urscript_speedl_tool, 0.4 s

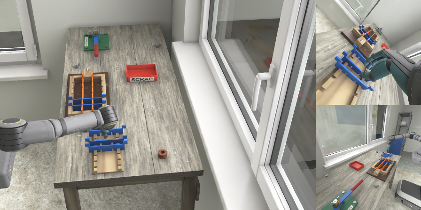R -192 1057 1224, -1 100 9, -13 -9 99, 18, tips 12 24 104, 20 55 105, 5 54 106. Base. Camera 1151, 1 60 80, 100 -1 0

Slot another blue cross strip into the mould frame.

speedl(in_tool([0.000, 0.000, 0.000, 0.00, 0.00, 0.00]), a=5)
rq_move(199)
set_thumb([0.000, 0.000, 0.000])
set_index([0.000, 0.000, 0.000])
set_middle([0.000, 0.000, 0.000])
set_base([0.000, 0.000, 0.000])
